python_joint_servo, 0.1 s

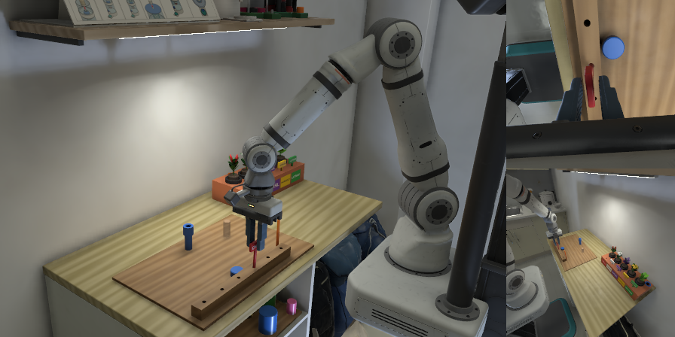R joints -44 16 122 0 42 135, 361 294 102, 0 0 -100, 100 -1 0, 19. Torso joints 488. Base. Camera -215 1119 665, 55 -76 -35, -80 -59 3
arm.servo_j([-0.772, 0.271, 2.133, 0.005, 0.737, 2.348])
arm.gripper.move(0.019)
torso.move(0.488)
base.move(0.000, 0.000, 0.000)

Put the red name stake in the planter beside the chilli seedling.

arm.gripper.move(0.006)
